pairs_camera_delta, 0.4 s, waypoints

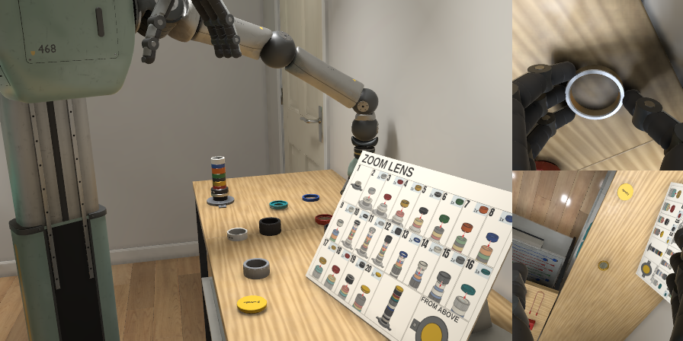R -105 -192 852, 4 97 24, 77 -19 61, 126, tips 0 -75 145, 23 74 147, 0 74 147, -23 74 147. L 317 103 1576, 3 97 25, 87 10 -48, 49, tips 0 32 144, 23 -28 146, 0 -35 146, -23 -28 146. Base. Camera 1363, -5 -97 -24

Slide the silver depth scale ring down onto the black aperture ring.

R: position x=+1 y=+0 z=+0 | L: position x=-9 y=-28 z=-6 rotation rx=-0.1 ry=+0.2 rz=-0.6 grip=-15 thumb thumb_x=+0 thumb_y=-10 thumb_z=-1 index index_x=+0 index_y=+3 index_z=+0 middle middle_x=+0 middle_y=+12 middle_z=-1 ring ring_x=+0 ring_y=+1 ring_z=+0 | base forward=+0 left=+0 turn_left=+0.0
